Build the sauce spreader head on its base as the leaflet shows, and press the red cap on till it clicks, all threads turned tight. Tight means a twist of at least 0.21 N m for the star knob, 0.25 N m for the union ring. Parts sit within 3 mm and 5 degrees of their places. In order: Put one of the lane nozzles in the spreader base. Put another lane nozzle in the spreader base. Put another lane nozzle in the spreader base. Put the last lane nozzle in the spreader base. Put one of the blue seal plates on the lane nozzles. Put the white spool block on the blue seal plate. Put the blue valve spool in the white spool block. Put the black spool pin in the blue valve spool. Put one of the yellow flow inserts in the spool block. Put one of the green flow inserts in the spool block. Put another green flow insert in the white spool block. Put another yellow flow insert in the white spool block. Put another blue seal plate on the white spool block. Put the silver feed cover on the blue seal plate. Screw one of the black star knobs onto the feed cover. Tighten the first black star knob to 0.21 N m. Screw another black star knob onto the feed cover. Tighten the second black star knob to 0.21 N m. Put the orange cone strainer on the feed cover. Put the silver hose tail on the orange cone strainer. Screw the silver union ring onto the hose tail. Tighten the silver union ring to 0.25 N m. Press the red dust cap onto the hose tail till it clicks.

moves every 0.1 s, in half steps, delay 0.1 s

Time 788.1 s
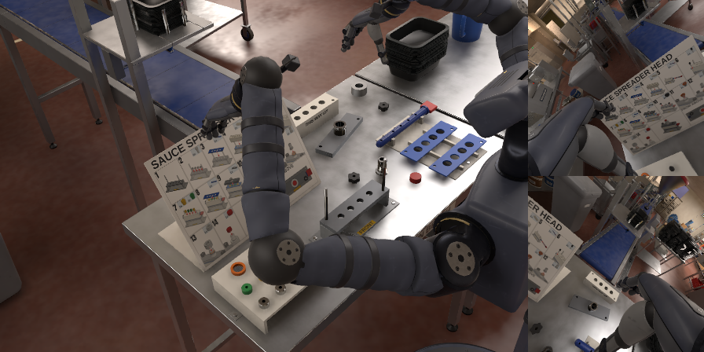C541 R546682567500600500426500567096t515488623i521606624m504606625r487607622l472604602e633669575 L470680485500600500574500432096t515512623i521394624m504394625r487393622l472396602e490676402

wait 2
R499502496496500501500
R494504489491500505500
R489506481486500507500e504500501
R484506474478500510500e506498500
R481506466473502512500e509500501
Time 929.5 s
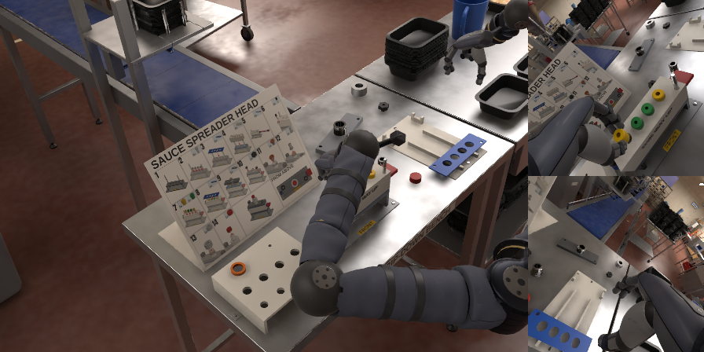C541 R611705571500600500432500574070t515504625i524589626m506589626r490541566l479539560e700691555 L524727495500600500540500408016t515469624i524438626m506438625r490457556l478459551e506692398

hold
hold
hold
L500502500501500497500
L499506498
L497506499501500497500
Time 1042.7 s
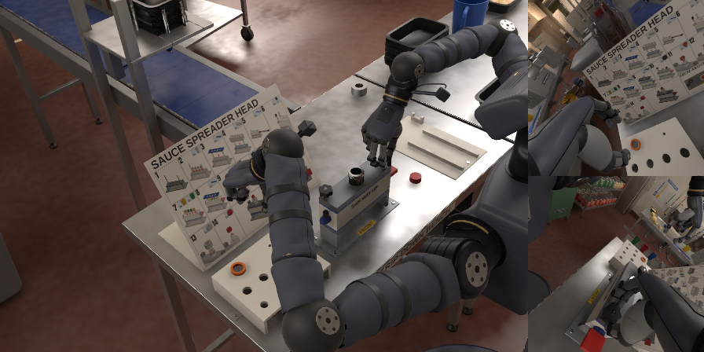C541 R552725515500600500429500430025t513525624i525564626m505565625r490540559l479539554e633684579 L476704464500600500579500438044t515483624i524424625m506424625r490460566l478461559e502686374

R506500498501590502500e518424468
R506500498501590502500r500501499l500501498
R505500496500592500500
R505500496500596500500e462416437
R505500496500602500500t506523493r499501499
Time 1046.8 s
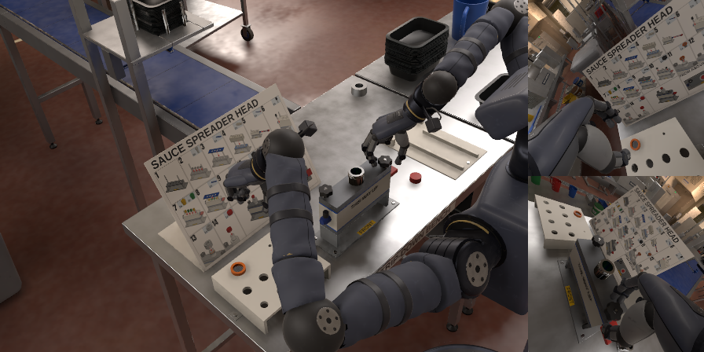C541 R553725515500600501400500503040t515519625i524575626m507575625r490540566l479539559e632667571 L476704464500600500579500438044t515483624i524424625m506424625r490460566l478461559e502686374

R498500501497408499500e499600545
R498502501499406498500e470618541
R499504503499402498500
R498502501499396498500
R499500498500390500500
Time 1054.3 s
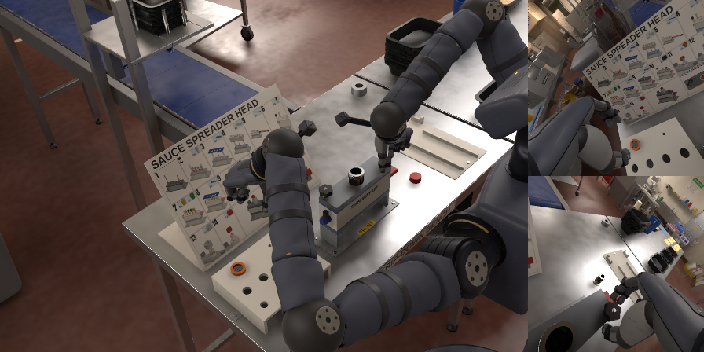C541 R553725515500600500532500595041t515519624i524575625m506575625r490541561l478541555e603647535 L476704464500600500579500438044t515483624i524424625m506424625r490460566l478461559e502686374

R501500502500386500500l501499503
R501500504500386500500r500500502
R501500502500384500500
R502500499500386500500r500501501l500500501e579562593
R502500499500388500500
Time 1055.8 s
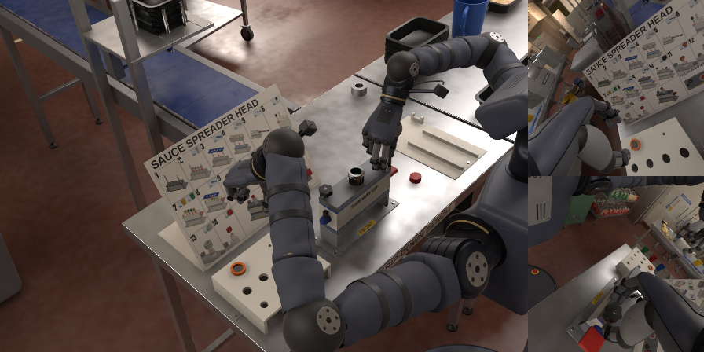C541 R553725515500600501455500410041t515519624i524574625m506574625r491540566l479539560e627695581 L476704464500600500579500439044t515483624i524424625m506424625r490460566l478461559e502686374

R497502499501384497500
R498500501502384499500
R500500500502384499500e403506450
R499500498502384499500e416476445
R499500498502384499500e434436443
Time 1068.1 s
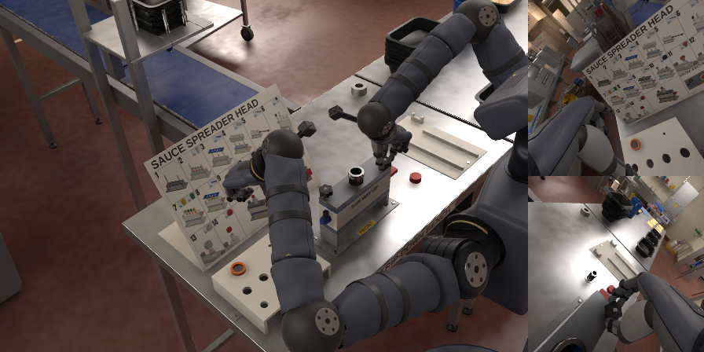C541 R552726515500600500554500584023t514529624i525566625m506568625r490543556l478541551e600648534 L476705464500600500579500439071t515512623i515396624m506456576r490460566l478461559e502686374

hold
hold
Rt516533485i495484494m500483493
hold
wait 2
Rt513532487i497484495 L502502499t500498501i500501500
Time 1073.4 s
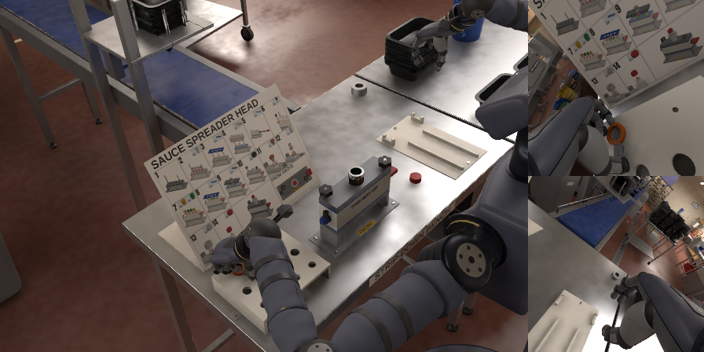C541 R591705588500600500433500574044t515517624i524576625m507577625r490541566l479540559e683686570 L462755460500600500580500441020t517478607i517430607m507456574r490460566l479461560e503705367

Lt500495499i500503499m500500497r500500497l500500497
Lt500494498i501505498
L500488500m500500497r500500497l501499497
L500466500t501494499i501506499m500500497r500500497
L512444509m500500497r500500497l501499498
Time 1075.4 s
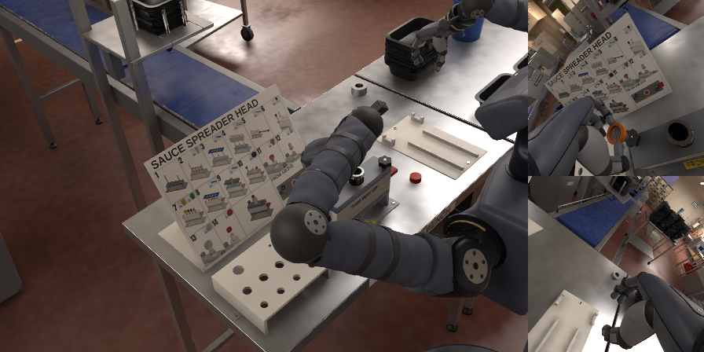C541 R591705588500600500433500574044t515517624i524576625m507577625r490541566l479540559e683686570 L517715493500600499580500441018t517476607i517431607m507455563r490458556l478458551e500664406

L572500546e527460575
L550516531e517480553
R499500498 L526522514e507494531
L510514505e500498513
L503506501
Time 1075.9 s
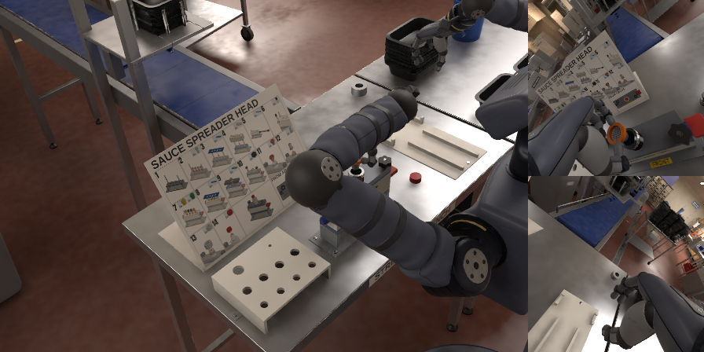C541 R591705589500600500433500574044t515517624i524576625m507577625r490541566l479540559e683686570 L533716504500600499580500441018t517476607i517431607m507455563r490458556l478458551e506655424

hold
hold
hold
hold
L499504498
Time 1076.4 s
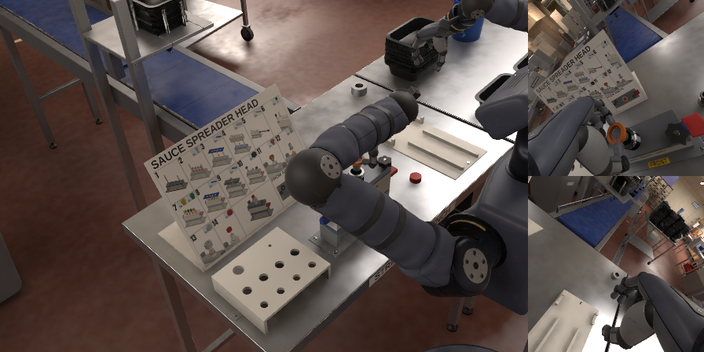C541 R591705588500600500433500574044t515517624i524576625m507577625r490541566l479540559e683686570 L534717504500600500580500441018t517476607i517431607m507455563r490458556l478458551e506655424

L499510498
L499516498
L499518498
L500520500
L500520500
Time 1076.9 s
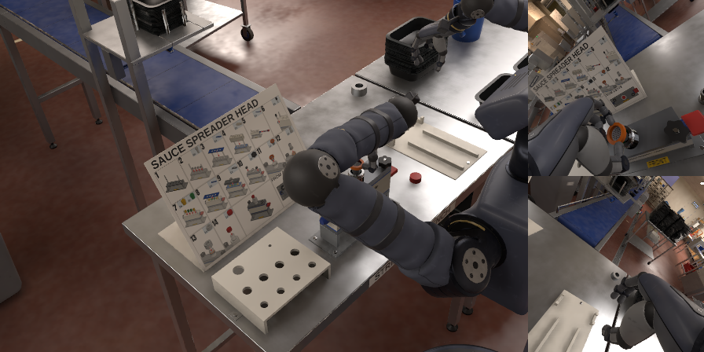C541 R591705588500600500433500574044t515517624i524576625m507577625r490541566l479540559e683686570 L533720503500600500580500441018t517476607i517431607m507455563r490458556l478458551e506656425

L500518500
L500514500
L500508500
L500504500
hold
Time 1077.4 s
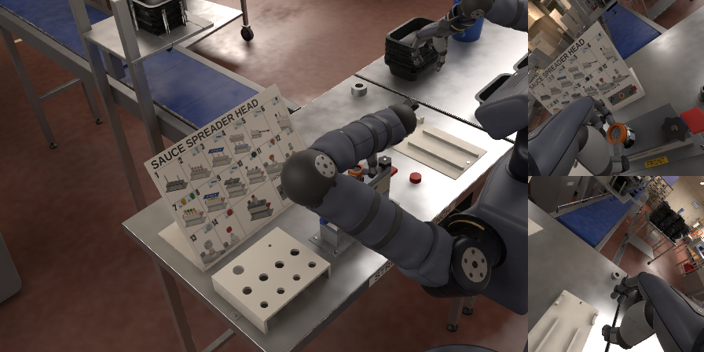C541 R591705588500600500433500574044t515517624i524576625m507577625r490541566l479540559e683686570 L533724504500600500580500441018t517476607i517431607m507455563r490458556l478458551e505657427

hold
hold
R488514485500494500500t500503500i500499500m500498500 Lt500497499i501503499
R475530471500484500500t501513498i499494499m500494498r500500499l500500499 Lt500499500i500501500
R460544455500476500500t501504500i500498500m500498500r500499500l500499500 Lt500502500i500499500
R452554443500470500500t501513497i500493499m500494498r500500498l500500499 L497496499t500503500i500497500
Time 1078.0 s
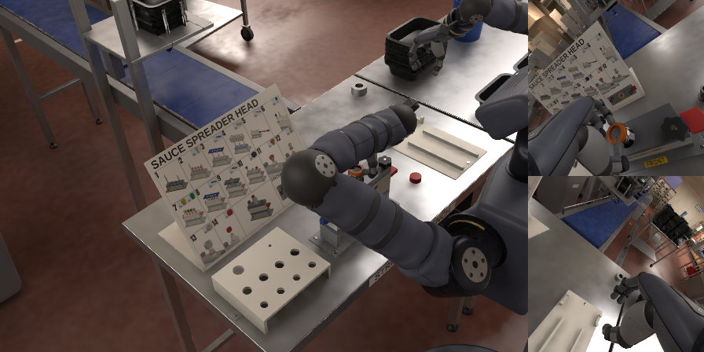C541 R589708585500600500429500570038t515521624i523574625m507574625r490541565l479540559e682687570 L534724504500600500580500441018t517476607i518431608m507455563r490458556l478458551e505657427

R445560437500466500500t500495501i501501501m500501501r500500501l500500501 L494476496t499504500i499496500
R444560435500466500500e470490511 L488454490t499507500i499493499m500501503r500501502l500501501
R444558433501466502500e464486511 L464446473t499505500i499495500m500501507r500503503l501502505
R444558433499466503500e458486513 L436446453m500502507r500501506l500501503
R444560433498466501500 L419454440500502500500m500501507r500500504l501502503
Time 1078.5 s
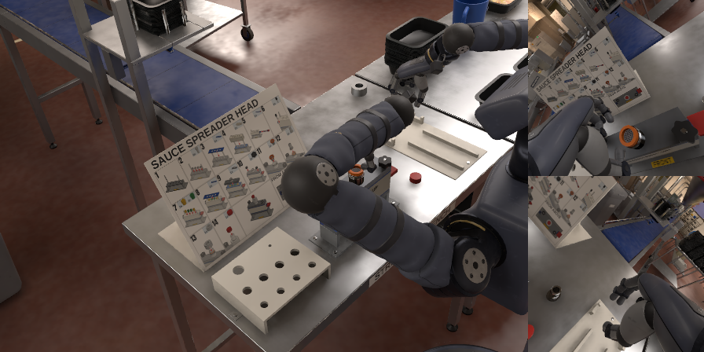C541 R576722571501600500413500549036t515522624i524573626m507573625r490540566l479539559e675685574 L531718502500600500580500440027t516482607i516425607m507456565r490459557l478459552e504657420

R444564435500466500500 L413462436i500499500r500500503l501502503e484544397
R446566441501468502500 L413468436m499499503r500500502e490548403
R453568447499470503500 L413472438500500500500r500500502l500500502e494552413
R467562461499478503500 L413474436m500500501r500500502e496556420
R481550477500488500500 L413478436r500500502l500500501e500556430
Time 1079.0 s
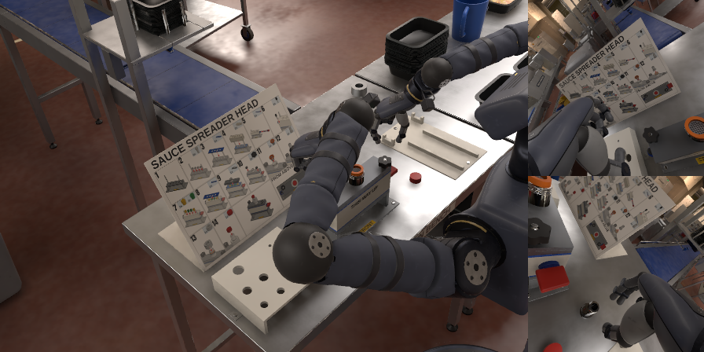C541 R561739554500600500402500520038t515520624i524573626m507573625r490540566l479539560e659683578 L509707486500600500580500440029t516484607i516422608m506456573r490460563l479462557e500669393

R492528490 L413482436r500500502l500500502e503552439
R497510499501498502500 L410484435
L412488434501502502500
L415498437
R500498500 L431510451498500501500
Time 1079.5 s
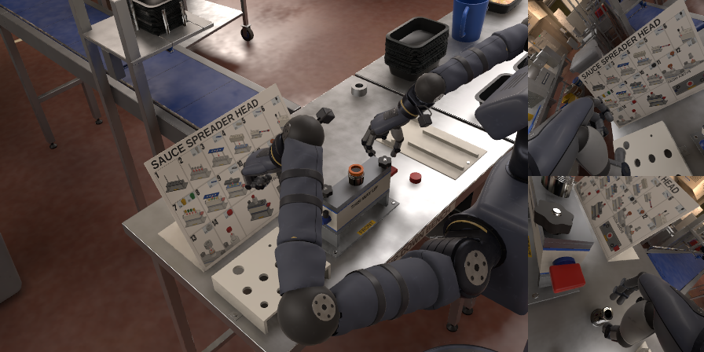C541 R558748549500600500401500511038t515520624i524573626m507573625r490540566l479539560e654684579 L483701467501600501579500439029t516484607i516422608m506457574r490460566l478461560e501684377

L453520466498500501500
L477516485
hold
hold
hold
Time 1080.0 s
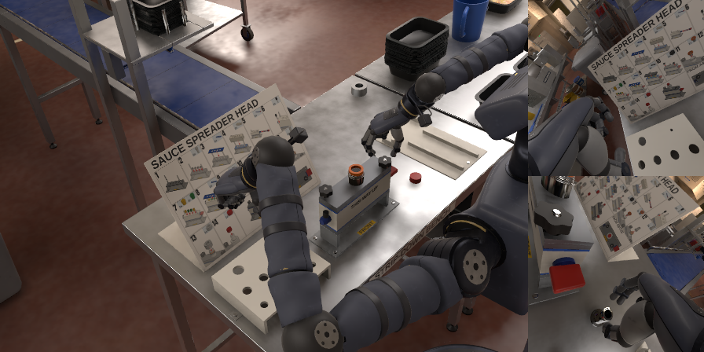C541 R558748549500600500401500511038t515520624i524573626m507573625r490540566l479539560e655684579 L472704459500600500579500439029t516484607i516422608m506457574r490460566l478461560e502691372

hold
hold
R500510500
R500520500
R502528499
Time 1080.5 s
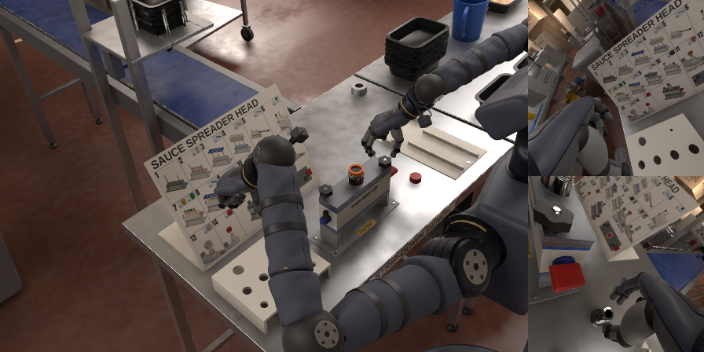C541 R557748549500600501401500511038t515520624i524573626m507573625r490540566l479539560e654684579 L472704459500600500579500439029t516484607i516422608m506457574r490460566l478461560e502691372

R500530500 L500500500
R500530500
R500524500
hold
R502504499
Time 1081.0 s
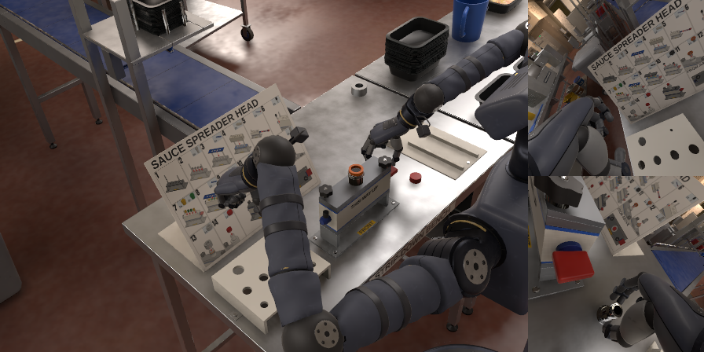C541 R557756550500600500401500511038t515520624i524573626m507573625r490540566l479539560e653688580 L472704459500600500579500439029t516484607i516422608m506457574r490460566l478461560e502691372

hold
hold
Rt500505500i500494500m500496500
Rm500495500
Rt500505500i500493500m500495500
Rt500505500i500493500m500495500
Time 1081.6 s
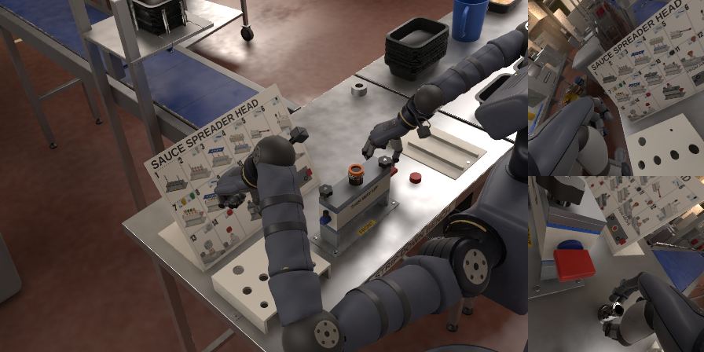C541 R558756549500600500401500511031t515524624i524569626m507570625r490540566l479539560e653688581 L472704459500600500579500439029t516484607i516422608m506457574r490460566l478461560e502691372

Ri500493500m500495500
Rt500504500i500493500m500495500
Rt499504500i499499499m500495500
Rt499500500m500495500
R500500500t500506498i499494498m500497498r500500499l500500499
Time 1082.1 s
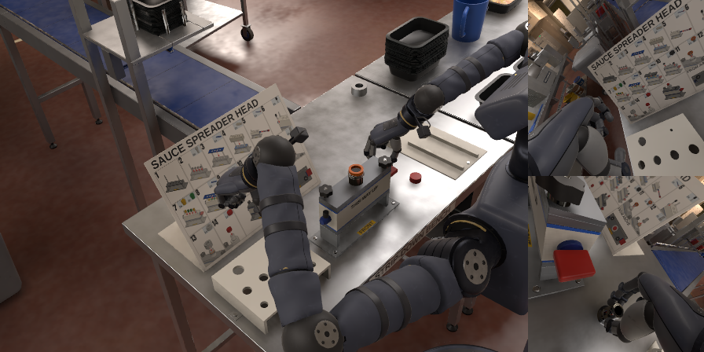C541 R558756549500600500401500511019t515528625i524562626m507564626r490540566l479539560e653688581 L472704459500600500579500439029t516484607i516422608m506457574r490460566l478461560e502691372

Rt501512496i499490498m499496497r500500497l500500497
R498496501t501514496m499496497l501500497
R493480498i499493498r500500497
R483460495r500500497l501501498e489472493
R469438486t502512497l501501498e472458489
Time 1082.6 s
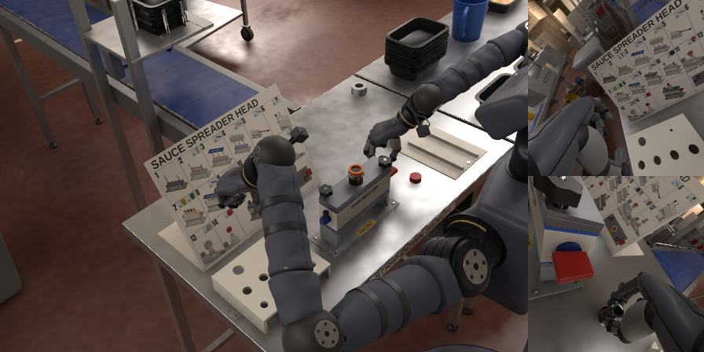C541 R557756549500600500401500511017t514529624i524560626m506563625r490540563l479539557e653688580 L472704459500600500579500439029t516484607i516422608m506457574r490460566l478461560e502691372

R459424475t502513497i498493498m500495499r500500497l500500498e460452485
R456420461t503515496i498492498m500494498l500500498e453450481 L499500498
R455424453t503517495i498491497m500493497r500501497l500500498e449448478
R457426447m500492497l500501498e446448475
R458428443r500501498l500501498e447450471
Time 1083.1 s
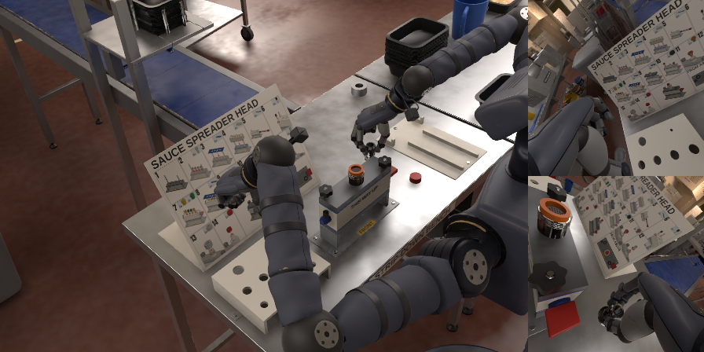C541 R547736542500600501401500511017t515530624i524560626m506563625r490541559l479540553e642675576 L472704459500600500579500439029t516484607i516422608m506457574r490460566l478461560e502691372

R458432439m500493497r499501498e447452466
R461434435
R463434433
R464438430t502517495r500501499l500501499
R469444426e452458451
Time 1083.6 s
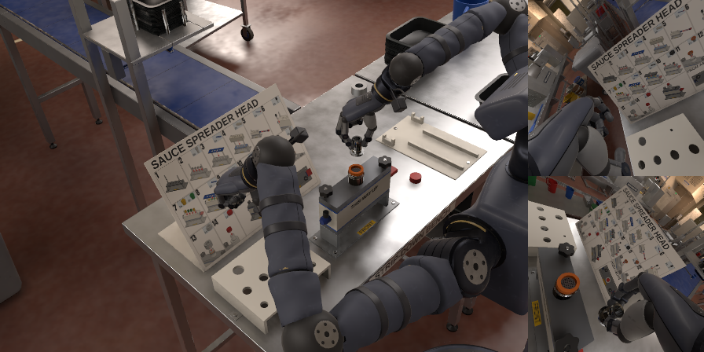C541 R536718525500600501401500511017t515529624i524560626m506562625r490542556l478541551e628662567 L472704459500600500579500439029t516484607i516422608m506457574r490460566l478461560e502691372

R476454423498500501500e459460451
R492476437
R506496459
R508504482
R506502493
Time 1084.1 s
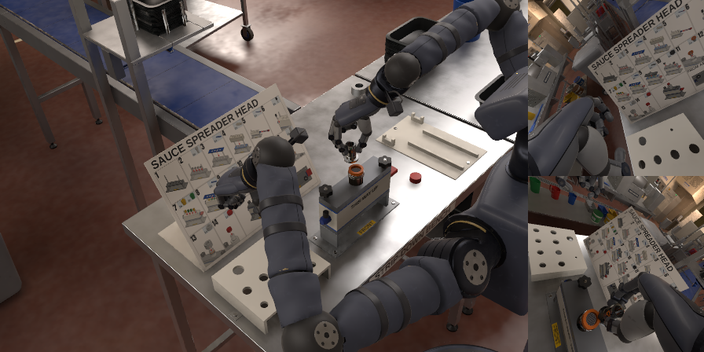C541 R531709508500600500401500511017t515529624i524560626m506562625r490543556l478542551e619654557 L472704459500600500579500439029t516484607i516422608m506457574r490460566l478461560e502691372

R501500497
R499500498
hold
hold
R504502494
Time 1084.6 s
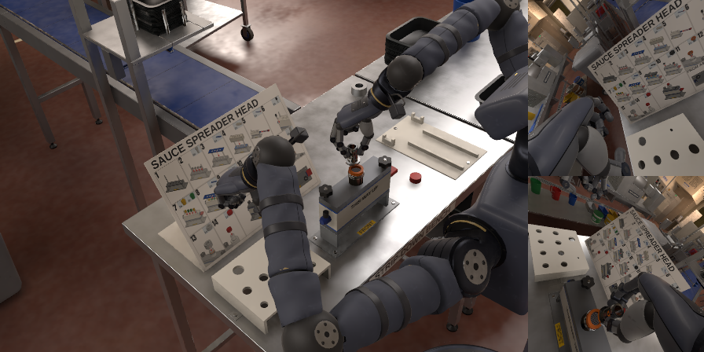C541 R532709507500600500401500511017t515529624i524560626m506562625r490543556l478542551e618654557 L472704459500600500579500439029t516484607i516422608m506457574r490460566l478461560e502691372

R507504489496500501500
R508504486497500503500
R508504486497500503500
R505502492
R503502497
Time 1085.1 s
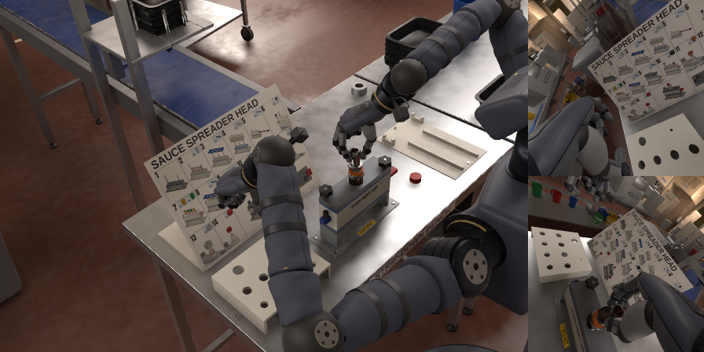C541 R533711504498600498401498511017t515529624i524560626m506562625r490543556l478542551e619654557 L472704459500600500579500439029t516484607i516422608m506457574r490460566l478461560e502691372

R500504500
R501504502
R500504500
R500504500
R500506500
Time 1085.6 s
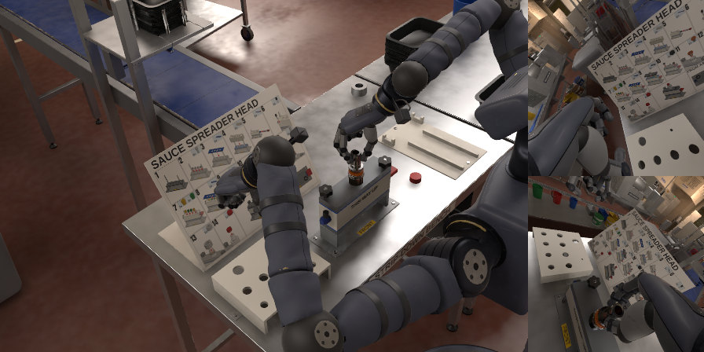C541 R533711504498600497401498511017t515529624i524560626m506562625r490543556l478542551e619654557 L472704459500600500579500439029t516484607i516422608m506457574r490460566l478461560e502691372

R500506500
R500504500
hold
hold
R500502500t501509498i499495499m500497499
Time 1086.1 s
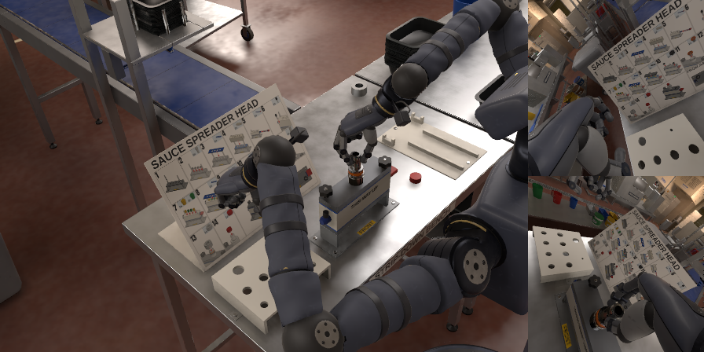C541 R533713504498600497401498511019t515528624i524560626m506563625r490543556l478542551e618654557 L472704459500600500579500439029t516484607i516422608m506457574r490460566l478461560e502691372

Rt500499500i500499500m500499500
Rt500498500i500501500m500501500
R500498500t500498500i500503500m500503500
R502476499t500497500i500504500m500504500
R503456508500502500500t500493500i500512500m500508500r500499502l500499501
R506460540500506500500t500485500i500518499m500515500r500497503l501497503e531498510
R511480577500510500500t500482500i499521499m500519500r500498506l500499504e546510526
R516500601500514500500t500488500r500499504l500499503e550522537
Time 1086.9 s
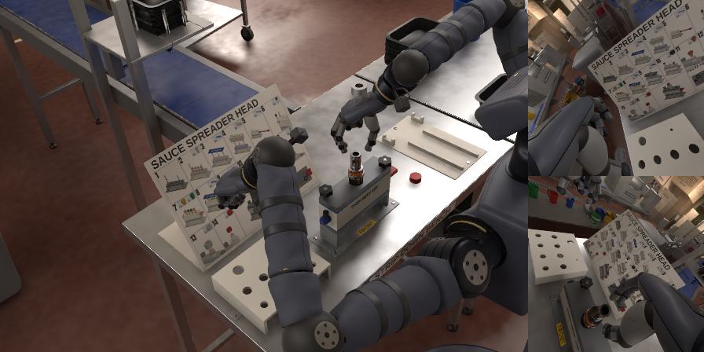C541 R534706509498600498401498514045t515516625i524576626m506576625r490540558l478540553e622654558 L472704459500600500579500439029t516484607i516422608m506457574r490460566l478461560e502691372

R516516607500514500500r500500503l501499506e549530540
R516522607500514500500i500501500r500500502e545532537
R514524603502514499500r500500502
R514526603502514499500r500500502
R515526605502516499500r500500502
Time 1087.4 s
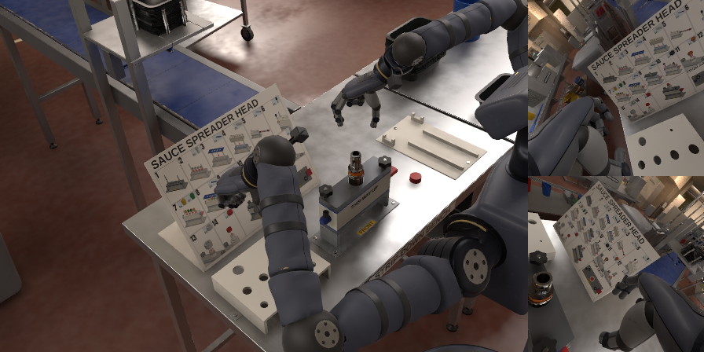C541 R538710537498600498404498527064t515507625i524586625m506586625r490540563l479539559e635662568 L472704459500600500579500439029t516484607i516422608m506457574r490460566l478461560e502691372

R515528605502516499500r500500502e535532521
R514528603502514499500e532530518
R514528601500514500500e528530518
R514530601500514500500e525530516
R514532603502514499500e521530516
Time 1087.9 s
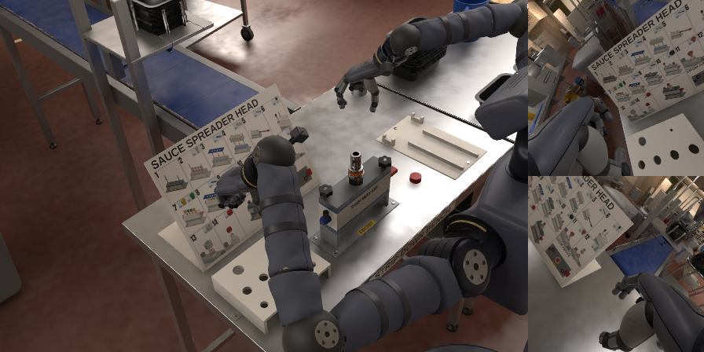C541 R542717563498600498408499539064t515507625i524586625m506586625r490540566l479539559e644671574 L472704459500600500579500439029t516484607i516422608m506457574r490460566l478461560e502691372

R514532603502514499500e520530514
R514532603502514499500e513528512
R516534601501514497500e508526510
R516532601500514500500e503524509
R514534601500514500500
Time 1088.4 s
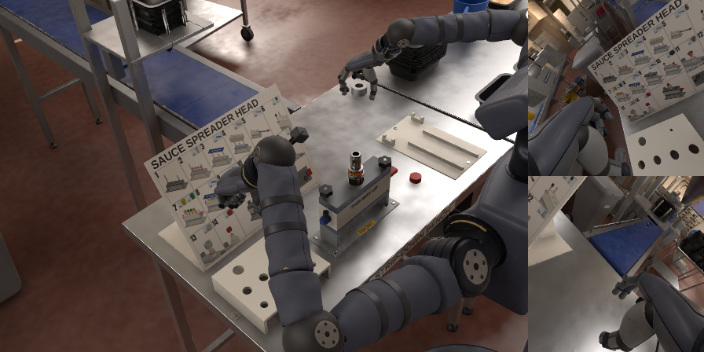C541 R546727593499600499414500551064t515507625i524586625m506586625r490540566l479539559e648679578 L472704459500600500579500439029t516484607i516422608m506457574r490460566l478461560e502691372

R514536601502514499500
R514536601502514499500
R514536601502514499500
R515538599502514499500e479520508
R515538599503514501500e475520507
